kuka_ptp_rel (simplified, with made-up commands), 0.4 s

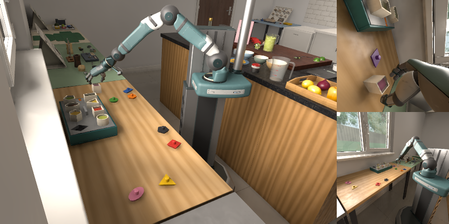R joints 102 46 89 -3 -48, -104 -679 73, -51 -22 -83, 40 -91 0, 54, tips 15 12 124, 24 81 125, 6 82 125. Torso joints 635. Base. Camera 1309 -411 643, -87 11 -48, 10 99 5

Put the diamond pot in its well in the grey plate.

PTP_REL {A1 0.02, A2 3.08, A3 -0.34, A4 -2.75, A5 -0.02}
GRIP(44.1)
SET_thumb({thumb_x -0.2, thumb_y 5.2, thumb_z 0.0})
SET_index({index_x 0.0, index_y -5.2, index_z 0.0})
SET_middle({middle_x 0.0, middle_y -4.8, middle_z 0.0})
